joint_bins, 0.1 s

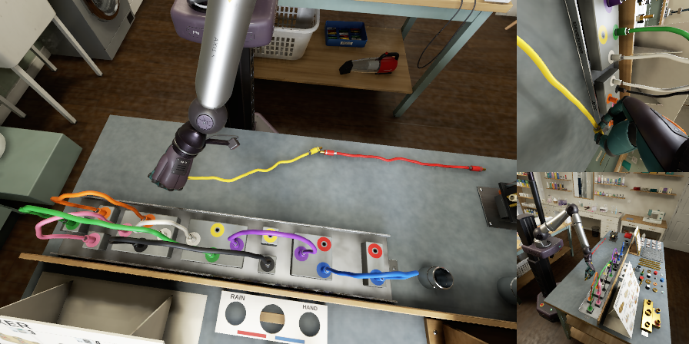R joints -36 55 -30 106 -70 20 63, 541 -53 947, -16 -73 -67, 96 4 -27, 1, tips 15 35 124, 16 58 125, 7 45 63, -10 43 56, -22 42 51. Torso joints 803. Base. Camera 751 219 1506, -41 -5 -91, -13 99 1

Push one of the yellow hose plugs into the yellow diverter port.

128 129 119 127 122 111 138 0 128 128 128 128 128 128 128 128 128 128 128 128 128 128 128 128 128 128 128
